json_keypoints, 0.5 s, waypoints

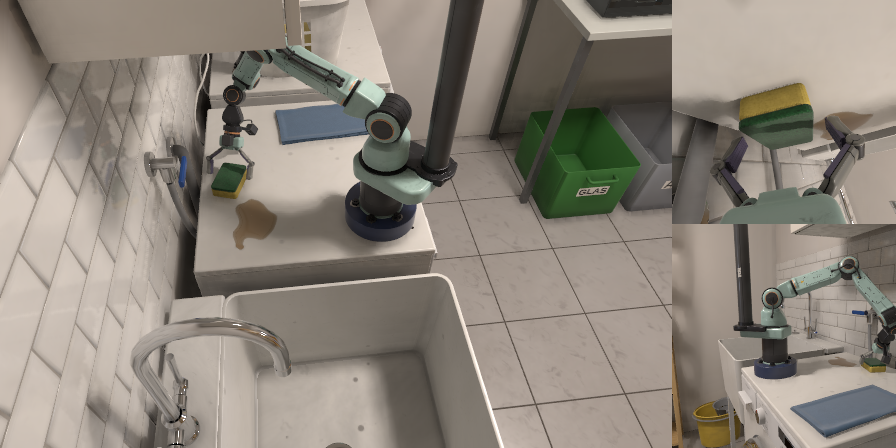R 150 -361 327, 52 26 -82, -45 89 0, 92. Camera 700 427 1215, -51 -41 -76, -62 78 0
{"arm": {"points": [88.5, -391.4, 424.9, 175.4, -410.6, 326.8, 125.4, -310.4, 326.8]}}

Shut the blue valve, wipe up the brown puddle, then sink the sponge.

{"arm": {"points": [88.3, -391.3, 422.9, 166.6, -393.4, 324.8, 133.8, -327.7, 324.7]}}
